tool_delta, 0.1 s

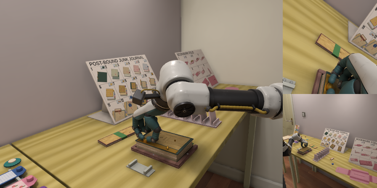R -2 279 518, 0 100 -1, -64 0 77, 2, tips 13 34 106, 19 58 108, 7 43 69, -10 40 61, -21 40 55. Base. Camera 1092, -1 25 97, 100 5 0

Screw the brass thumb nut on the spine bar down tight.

R499500501500499512498t508524484i506477483m500500498r500500498l500500498 B500500500
